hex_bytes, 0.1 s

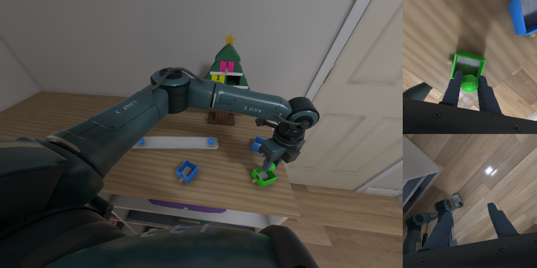R 474 369 -70, 0 100 -1, 76 -1 -65, 60. L 227 407 283, 0 100 1, 93 0 37, 27. Base. Head 26 43. Camera 487, 0 68 73, 100 0 0

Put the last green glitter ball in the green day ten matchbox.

80080080080080080074D8027F6825800800800C96800800800800800
